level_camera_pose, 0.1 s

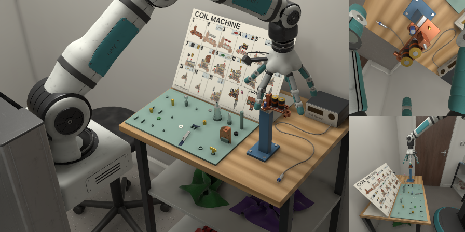R 247 925 1343, 3 100 -2, 83 -1 56, 158, tips 0 -91 146, 109 -36 133, 52 72 147, -53 72 147, -113 -37 129. Base. Camera 1162, -4 59 81, 100 6 0
R562731586503600498583499556158t500500500i500500500m500500500r500500500l500500500 B500500500

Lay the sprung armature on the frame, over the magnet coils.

Rt500503500i503499497m500501500r499501500
